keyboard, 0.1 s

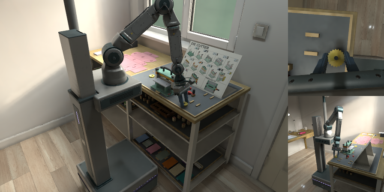R 241 702 1061, 24 95 -21, -67 0 -74, 41. Base. Camera 738, -1 52 85, 100 2 0

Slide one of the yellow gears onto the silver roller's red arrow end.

> r1 w6 i4 j4 x10
